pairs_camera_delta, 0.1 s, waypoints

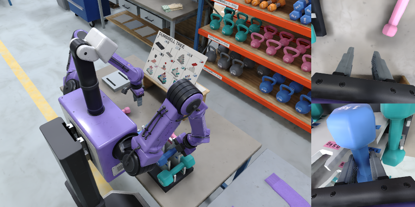R 82 235 1180, -53 48 70, 55 82 -14, 31. L -110 -12 1493, 1 72 69, -50 -59 63, 41. Base. Camera 1181, -1 -72 -70

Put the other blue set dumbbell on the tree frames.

R: position x=-3 y=+4 z=+7 rotation rx=+0.0 ry=-0.4 rz=-0.1 grip=-16 | L: position x=-1 y=+0 z=+0 rotation rx=-0.2 ry=+0.0 rz=-0.2 | base forward=+0 left=+0 turn_left=+0.0
